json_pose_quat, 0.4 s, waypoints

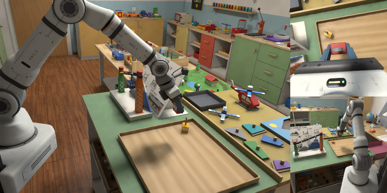R 330 -606 182, 22 -41 -88, -87 -49 1, 43. Base. Camera -596 -618 668, 89 15 -43, 19 -98 4
{"arm": {"position": [0.330, -0.606, 0.182], "rotation": [0.126, 0.838, -0.489, 0.208], "gripper": 0.043}, "base": [0.000, 0.000, 0.000]}

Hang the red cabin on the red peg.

{"arm": {"position": [0.366, -0.468, 0.201], "rotation": [0.118, 0.846, -0.480, 0.202], "gripper": 0.034}}
